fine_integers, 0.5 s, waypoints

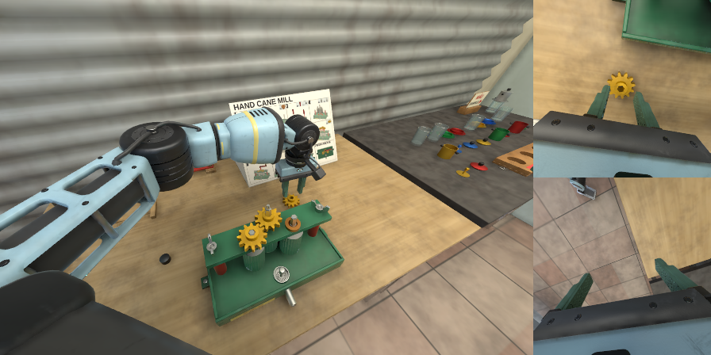R 491 -349 308, -1 -1 -100, 86 51 -1, 110. L 623 64 57, -1 0 -100, -58 81 0, 42. Base. Head 17 41. Camera 211 24 472, 72 22 -66, 29 -96 0
49101,-34903,30769,-15539,-27236,170,11000,62285,6359,5674,9539,-29861,-47,4231,0,0,0,2988,7195

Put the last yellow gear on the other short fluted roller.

49045,-34880,30801,-15539,-27236,162,11000,62688,6266,4697,9574,-29992,-13,4231,-5,19,1,2984,7195
